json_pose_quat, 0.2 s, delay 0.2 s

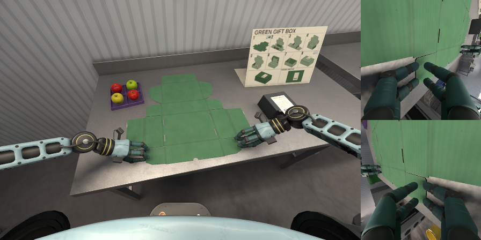R 399 -265 19, -10 72 -69, 9 -68 -73, 8, tips 19 -13 131, 19 11 130, -19 11 130, -19 -13 131. L 341 150 19, 10 -72 -68, 10 -67 73, 8, tips 19 13 131, 19 -11 130, -19 -11 130, -19 13 131. Base. Head 0 54. Camera 124 1 562, 59 0 -81, 0 -100 0
{"right": {"position": [0.399, -0.265, 0.019], "rotation": [0.395, -0.916, -0.062, 0.027], "gripper": 0.008, "thumb": [0.019, -0.013, 0.131], "index": [0.019, 0.011, 0.130], "middle": [-0.019, 0.011, 0.130], "ring": [-0.019, -0.013, 0.131]}, "left": {"position": [0.341, 0.150, 0.019], "rotation": [0.398, 0.915, 0.065, 0.029], "gripper": 0.008, "thumb": [0.019, 0.013, 0.131], "index": [0.019, -0.011, 0.130], "middle": [-0.019, -0.011, 0.130], "ring": [-0.019, 0.013, 0.131]}, "base": [0.000, 0.000, 0.000], "head": [0.002, 0.943]}

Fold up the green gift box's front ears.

{"right": {"position": [0.398, -0.251, 0.052], "rotation": [0.398, -0.915, -0.062, 0.028], "gripper": 0.012, "index": [0.019, 0.015, 0.131], "middle": [-0.019, 0.014, 0.131]}, "left": {"position": [0.344, 0.136, 0.052], "rotation": [0.398, 0.915, 0.061, 0.027], "gripper": 0.002, "index": [0.019, -0.014, 0.132], "middle": [-0.019, -0.014, 0.132]}}
